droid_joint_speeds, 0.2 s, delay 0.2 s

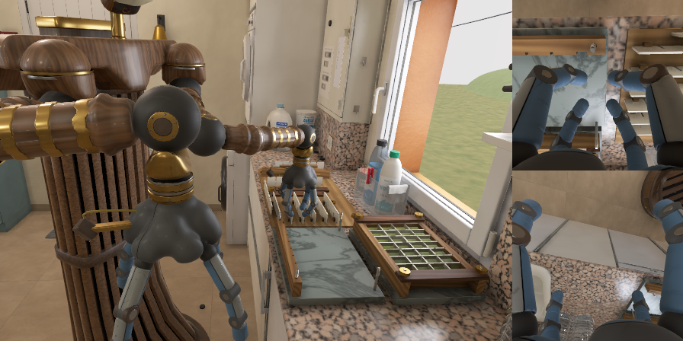R joints 74 95 -82 106 97 -96 -57, 615 -469 323, 0 0 -100, 0 100 0, 195, tips 0 -110 179, 109 0 179, 0 109 179, -109 0 179. L joints -51 86 103 125 -79 -82 -90, 539 303 121, 0 0 -100, -97 25 0, 50, tips 0 35 179, 35 0 178, 0 -35 179, -35 -1 178. Torso joints 432. Base. Camera 895 -788 697, -41 84 -35, 89 45 4

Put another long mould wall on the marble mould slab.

[0.01, 0.00, 0.00, 0.00, 0.00, 0.00, 0.00, 0.00, 0.000, 0.000, 0.000, 0.000, 0.000, 0.000, 0.000, 0.000, 0.000, 0.000, 0.000, 0.000, 0.58, -0.08, -0.08, -0.05, 0.02, -0.11, -0.53, 0.74, 0.000, 0.000, 0.000, 0.000, 0.000, 0.000, 0.000, 0.000, 0.000, 0.000, 0.000, 0.000, 0.000, 0.000, 0.000, 0.00]
